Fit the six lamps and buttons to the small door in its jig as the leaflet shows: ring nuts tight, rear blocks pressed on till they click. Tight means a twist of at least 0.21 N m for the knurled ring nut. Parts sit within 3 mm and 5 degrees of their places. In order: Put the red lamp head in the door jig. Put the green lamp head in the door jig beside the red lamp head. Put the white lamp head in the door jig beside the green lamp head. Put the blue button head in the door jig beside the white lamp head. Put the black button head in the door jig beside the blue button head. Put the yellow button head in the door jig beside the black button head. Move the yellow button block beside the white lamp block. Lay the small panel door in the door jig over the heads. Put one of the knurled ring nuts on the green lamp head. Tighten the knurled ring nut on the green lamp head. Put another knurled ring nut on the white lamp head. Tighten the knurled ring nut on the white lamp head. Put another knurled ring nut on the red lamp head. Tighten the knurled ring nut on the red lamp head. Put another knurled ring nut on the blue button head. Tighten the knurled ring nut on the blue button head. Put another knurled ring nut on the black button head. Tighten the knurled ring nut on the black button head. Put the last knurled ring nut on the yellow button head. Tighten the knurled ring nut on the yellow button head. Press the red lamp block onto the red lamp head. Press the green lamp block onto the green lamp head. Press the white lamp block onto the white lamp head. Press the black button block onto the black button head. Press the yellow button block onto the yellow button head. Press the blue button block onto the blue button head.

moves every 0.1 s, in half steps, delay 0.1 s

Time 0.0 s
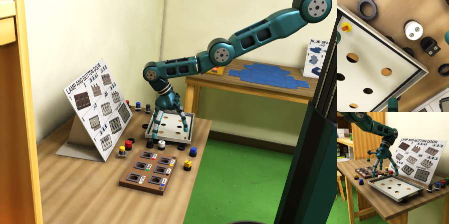C525 R510656551500600500400500498148t500416653i573542653m427542653e554573549

hold
R500500500503512500500t500506500i495497500m505497500
R499500501507530501500t500512500i490494500m510494500
R492496509510552504500t500511500i490494500m510494500
R484492518513574507500t500509500i491495500m509495500
R477484525512586508500t500506500i491495500m509495500
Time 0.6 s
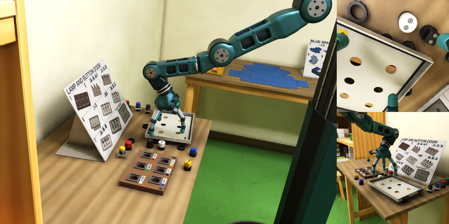C525 R509655552499600506404497527128t500427653i563536653m437536653e554574550

R479476529509592511500t500505500i491495500m509495500
R481470532506594511500t500505500i491495500m509495500
R487464532503592514500t500507500i491495500m509495500
R490458534502594515500t500508500i491495500m509495500
R496456534499594513500t500508500i490494500m510494500
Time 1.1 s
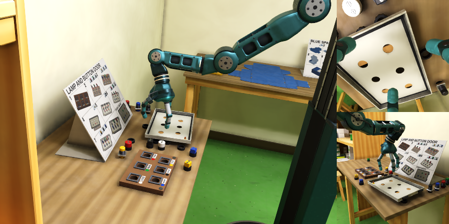C525 R504647560498599515459486590102t500437653i550529653m450529653e561582557

R499450537496594513500t500508500i490494500m510494500
R503444538496594513500t500508500i490494500m510494500
R510432542493592510500t500508500i490494500m510494500
R516422545489588509500t500508500i489494500m511494500
R517426538486580506500t500511500i489494500m511494500
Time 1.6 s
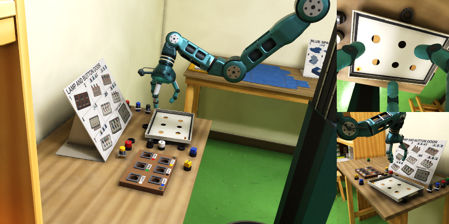C525 R504631571499599511545490589071t500450653i535520653m465520653e573592562

R515444528486568503500t500512500i495497500m505497500
R509466517489554500500t500513500i495497500m505497500
R505484507491542498500t500513500
R500496503496526499500t500505498i491495497m509495497
Rt500513495i481489492m519489492
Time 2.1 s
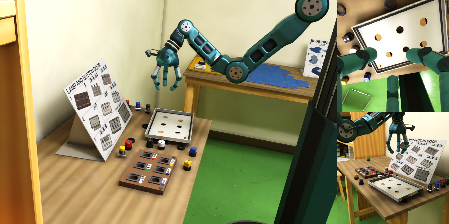C525 R507620576500600500585500553044t500468653i526515653m474515653e576594565

R500500500500502500500t500503499i497498499m503498499
Rt500501501i506503502m494503502
Rt500496503
B504500494
B516500480
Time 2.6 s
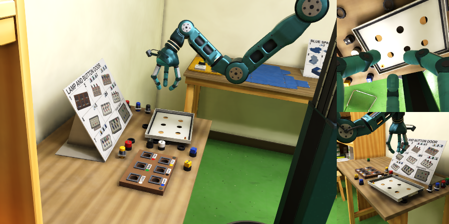C525 R507620576500600500586500551038t500471652i523513652m477513652e577594565

R499502501 B530499462
B541498447
R487508505 B547497440
B547498441
B541498449
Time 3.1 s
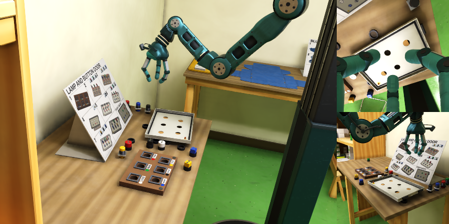C525 R495620601500600500593500536041t500471653i525514652m475514652e564594576

B529499462
B515499481
hold
R507494493
hold
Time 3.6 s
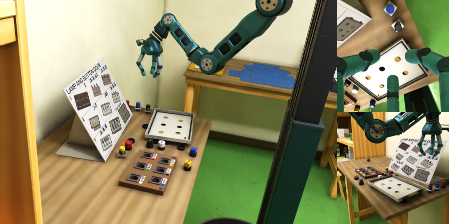C525 R490620615500600500596500527041t500471653i525514652m475514652e554594586

hold
hold
hold
hold
hold
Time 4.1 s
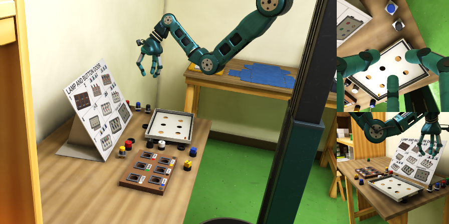C525 R490620615500600500596500527041t500471653i525514652m475514652e554594585

hold
B500500500
R499506501
R499518501e500518500
R500532500e500534500
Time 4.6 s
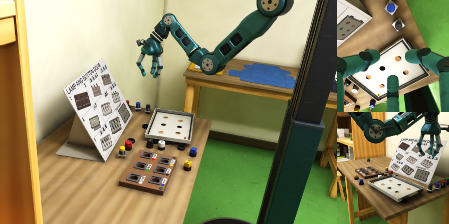C525 R490621615500600500596500527041t500471653i525514652m475514652e554594585

R501544499e500542500
R500552500e503544497
R500548500e501544499
R500544500e500544500
R500542500e500544500
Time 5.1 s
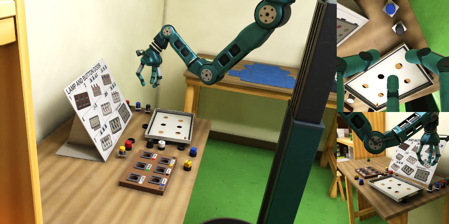C525 R490633614500600500596500527041t500471653i525514652m475514652e555605585

R501542499e500542500
R501540499e500540500
R500540500e500540500
R500540500e499540501
R500534500e497540503
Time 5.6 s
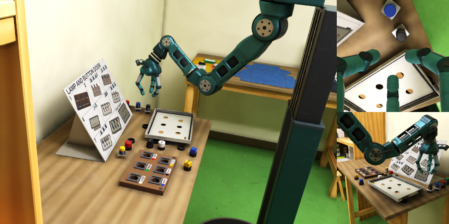C525 R490645614500600500596500527041t500471653i525514652m475514652e555616585

R500522500e494532503
hold
hold
R500500500
hold
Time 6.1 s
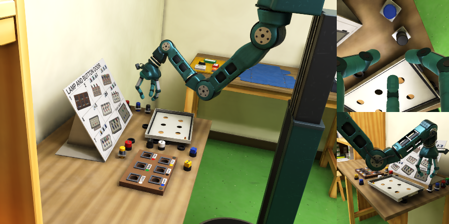C525 R490649614500600500596500527041t500471653i525514652m475514652e554623585

hold
R497502524500504500500
R492502550500508500500
R477500572500512500500
R458502584500512500500
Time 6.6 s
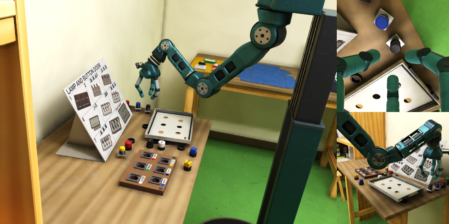C525 R489649621500600500597500523041t500471653i525514652m475514652e553621588

R431502567500504500500
R411502535501496501500
R411504502501492501500
R426510483501490501500
R450518481501492501500
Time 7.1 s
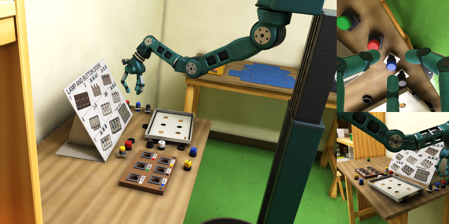C525 R469650632501600499597499523041t500471653i525514652m475514652e540603598

R473524488
R488518495500498503500
R497506497500498503500
hold
hold
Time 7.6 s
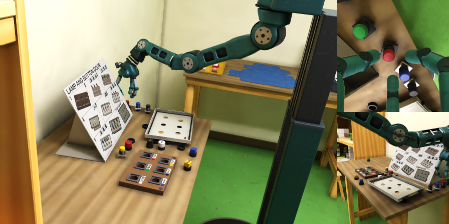C525 R464654630500600500596500527041t500471653i525514652m475514652e535598597

R497512492501490501500t500503500i498499500m502499500
R497524486501484501500t500506500i496498500m504498500
R497532489500488500500
R500534494500494500500t500506500i496498500m504498500
R499532499t500506500i496498500m504498500
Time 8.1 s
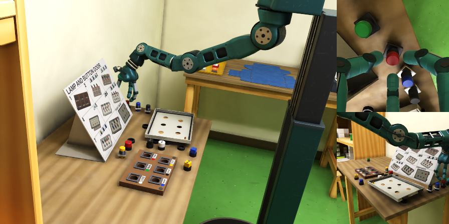C525 R463660628500600500594500535032t500476653i521512652m479512652e535598597

R500526500t500506500i496498500m504498500
R500514500t500506500i496498500m504498500
Rt500506500i496498500m504498500
Rt500506500i496498500m504498500
R500498500t500501499i498499500m502499500
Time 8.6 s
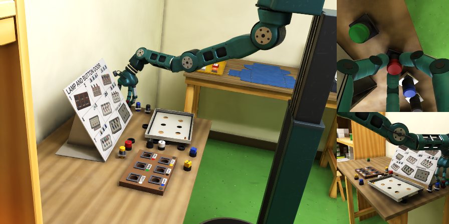C525 R463664628500600501594500535019t500485653i517510653m483510653e534597597

R500492500t500506497i493496497m507496497
R500484500t500511494i486492492m514492492
R501474499t500516492i481489488m519489488
R501468499
R500464500t500514492
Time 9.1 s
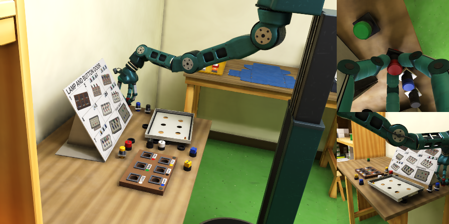C525 R464660628499600500594500535015t500487652i515509652m485509652e535598597

R500464500
R500478500
R500494500
hold
hold
R510476501500502500500
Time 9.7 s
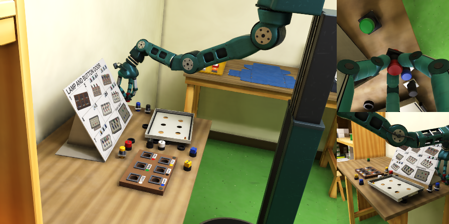C525 R464654628500600501594500535015t500487652i515509652m485509652e535598597

R524454498
R544456476499502499500
R562468451
R562480421500494497500
R550492396500486497500
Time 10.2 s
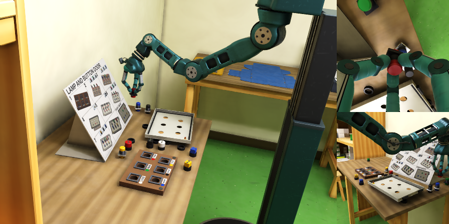C525 R472645623499600500594500534015t500487652i515509652m485509652e541608593

R538500382499482499500
R529502377499480499500
R525502376497476497500
R523504377497474497500
R520506377499474499500
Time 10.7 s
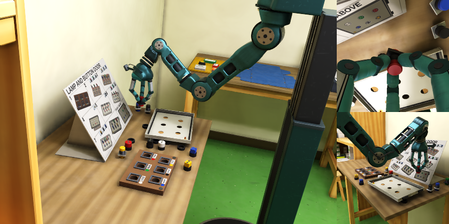C525 R482644592500600500587500549015t500487652i515509652m485509652e549622577

R519506376499472499500
R519506376499470499500
R519506376499470499500
R518508378499470499500
R519510379499468499500
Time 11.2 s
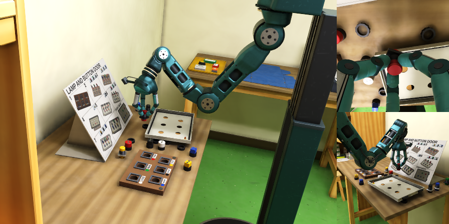C525 R488646558500600500571500570015t500487652i515509652m485509652e552628562

R518512380497468500500
R518516380499470501500
R514518393500472500500
R512520410499476499500
R510522433497484500500
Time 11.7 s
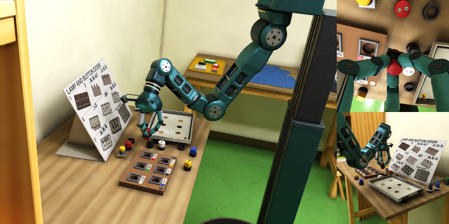C525 R493650526500600501548499588015t500487652i515509652m485509652e555629549

R507524457499490501500
R503518479499494501500
hold
hold
R500500500
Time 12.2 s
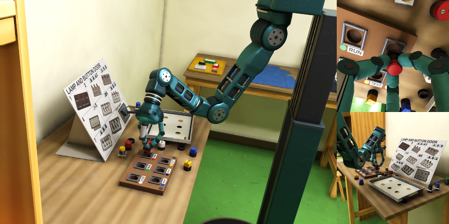C525 R494654515500600500539500592015t500487652i515509652m485509652e557630546

Rt500513493i482490489m518490489
R499502499
R497510497503502500500
R498516496504502498500
R500518497
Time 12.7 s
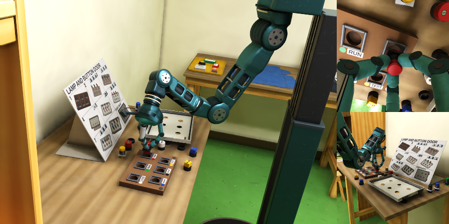C525 R494656515500600501540499592015t500487652i515509652m485509652e557630545

R500518500
R500516500
R501516501
R500514500
R500512500
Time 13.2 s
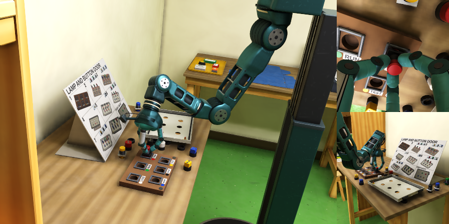C525 R494661515501600502540498591015t500487652i515509652m485509652e558630545

R500508500
R500506500
hold
hold
Rt500508496i488493493m512494493
R499502499501502501500t500502499i497498499m503498499
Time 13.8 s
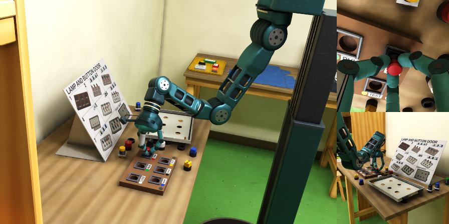C525 R494662515501600502540498592015t500487652i515509652m485509652e559631546

Rt500499500i501500500m499500500
R500502500500500500500t500499500i501501500
Rt500498500i501501500m499501500
R500500500t500498500i502501500m498501500
R500494500t500490500i506503500m494504500
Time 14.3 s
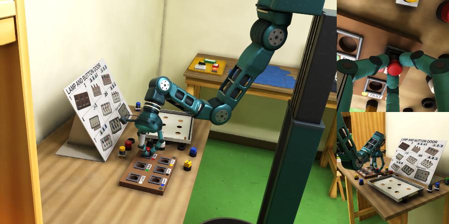C525 R494662515500600502541498591019t500485652i517510652m483510652e559631546

R500486500t500488500i509505500m490506500
R500476500t500490500i507504500m493504500
R499470501t500495500i503502500m497502500
R499462516500504500500
R500460535500508500500
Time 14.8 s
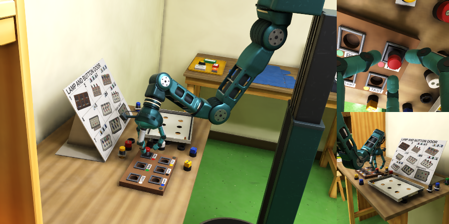C525 R494657515500600502541498591040t500472652i525514652m475515652e557630545

R499462569500518503500
R499468602500526503500
R499478619499530504500
R498486620499534504500
R495492621500534506500
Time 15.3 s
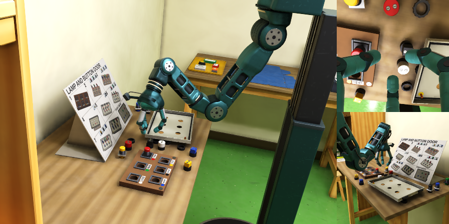C525 R493648536497600501557500582040t500472652i525514652m475514652e557631553

R492494621500534506500
R489496621499534504500
R487496621499534504500t500499500
R484498621499534504500
R479498620499534507500
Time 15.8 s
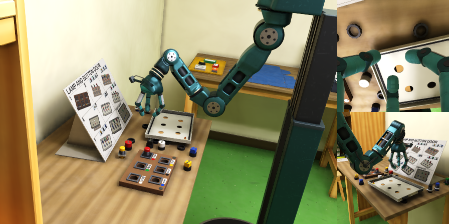C525 R491647569493600501580505560040t500472652i525514652m475514652e559631565

R474498620499532507500
R471500617497530506500
R464502613496526507500
R455502614498526509500
R446502608498524509500
